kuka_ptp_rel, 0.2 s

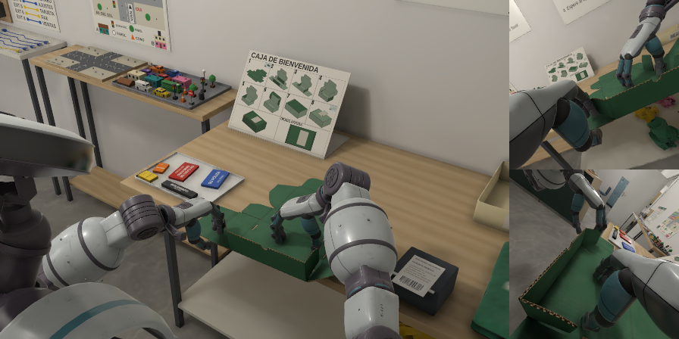R joints 90 25 -51 78 85 -81 -53, 809 -29 22, 2 0 -100, -3 100 0, 85, tips 21 5 153, 30 111 154, 6 110 154. L joints 46 33 -24 130 7 -77 47, 690 161 30, 35 -12 -93, -94 -10 -34, 34, tips 22 -36 151, 29 -86 153, 6 -95 153. Torso joints 366. Base. Camera -97 -578 898, 68 51 -52, 60 -80 -1

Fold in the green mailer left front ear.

R: PTP_REL {A1 0.01, A2 0.00, A3 -0.02, A4 0.05, A5 -0.03, A6 0.00, A7 0.06}
R: GRIP(86.1)
L: PTP_REL {A1 5.54, A2 -2.69, A3 -1.30, A4 -2.99, A5 4.56, A6 -5.83, A7 -1.61}
L: GRIP(16.0)
L: SET_thumb({thumb_x 0.8, thumb_y -5.2, thumb_z -1.2})
L: SET_index({index_x -0.1, index_y 6.1, index_z -1.8})
L: SET_middle({middle_x 0.0, middle_y 6.0, middle_z -0.7})
